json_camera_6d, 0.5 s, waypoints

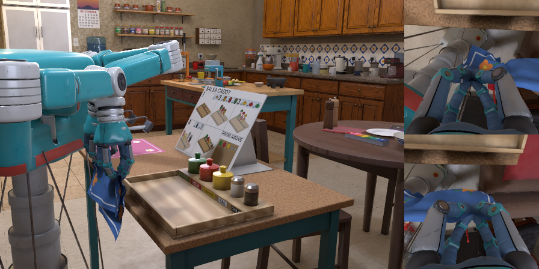R -195 96 868, 8 99 9, -26 11 -96, 5, tips 0 -12 120, 8 0 121, 0 7 121, -5 0 119. L -271 66 1003, -9 93 35, 96 18 -21, 3, tips 0 9 120, 9 0 120, 0 -8 120, -6 0 119. Base. Camera 1183, 1 -98 -21
{"right": {"position": [-0.195, 0.096, 0.868], "rotation": [0.961, -0.056, -0.269, -0.262, 0.109, -0.959], "gripper": 0.005, "thumb": [0.000, -0.012, 0.120], "index": [0.008, 0.000, 0.121], "middle": [0.000, 0.007, 0.121], "ring": [-0.005, 0.000, 0.119]}, "left": {"position": [-0.271, 0.066, 1.003], "rotation": [0.263, -0.317, 0.911, 0.960, 0.178, -0.215], "gripper": 0.003, "thumb": [0.000, 0.009, 0.120], "index": [0.009, 0.000, 0.120], "middle": [0.000, -0.008, 0.120], "ring": [-0.006, 0.000, 0.119]}, "base": [0.000, 0.000, 0.000]}

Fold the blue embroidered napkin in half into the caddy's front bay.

{"right": {"position": [-0.181, 0.131, 0.884], "rotation": [0.961, -0.055, -0.269, -0.262, 0.109, -0.959], "gripper": 0.000, "thumb": [0.000, 0.002, 0.112], "index": [-0.019, 0.000, 0.101], "middle": [0.000, -0.019, 0.101], "ring": [0.016, 0.000, 0.103]}, "left": {"position": [-0.257, 0.100, 1.018], "rotation": [0.264, -0.315, 0.912, 0.960, 0.178, -0.217], "gripper": 0.000, "thumb": [0.000, -0.006, 0.110], "index": [-0.015, 0.000, 0.102], "middle": [0.000, 0.016, 0.102], "ring": [0.014, 0.000, 0.104]}, "base": [0.000, 0.000, 0.000]}
